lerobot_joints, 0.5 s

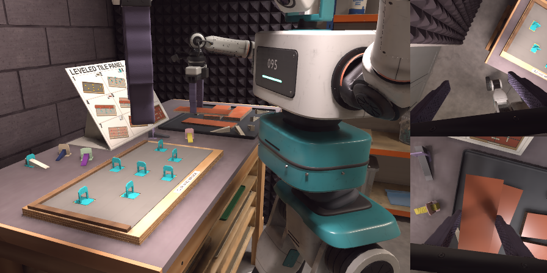R joints 91 122 -80 116 -86 99 25, 198 -565 986, 1 -1 -100, -51 -86 0, 75. L joints 139 41 -116 83 124 -103 37, 458 267 1193, 0 0 -100, 0 -100 0, 128. Torso joints 367. Base. Camera 475 686 1277, -23 -92 -31, -97 24 -1
{"right_j1.pos": 90.7, "right_j2.pos": 121.7, "right_j3.pos": -80.0, "right_j4.pos": 116.1, "right_j5.pos": -86.1, "right_j6.pos": 99.2, "right_j7.pos": 25.5, "right_grip.pos": 58, "left_j1.pos": 139.3, "left_j2.pos": 40.8, "left_j3.pos": -116.2, "left_j4.pos": 82.7, "left_j5.pos": 124.3, "left_j6.pos": -103.1, "left_j7.pos": 37.5, "left_grip.pos": 100, "t1.pos": 366.6, "forward.pos": 0.0, "left.pos": 0.0, "turn_left.pos": 0.0}

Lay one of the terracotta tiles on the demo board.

{"right_j1.pos": 88.5, "right_j2.pos": 103.7, "right_j3.pos": -77.4, "right_j4.pos": 124.6, "right_j5.pos": -83.6, "right_j6.pos": 98.3, "right_j7.pos": 34.3, "right_grip.pos": 50, "left_j1.pos": 139.3, "left_j2.pos": 40.9, "left_j3.pos": -116.2, "left_j4.pos": 82.8, "left_j5.pos": 124.3, "left_j6.pos": -103.1, "left_j7.pos": 37.5, "left_grip.pos": 100, "t1.pos": 366.5, "forward.pos": -0.2, "left.pos": 0.0, "turn_left.pos": 0.0}
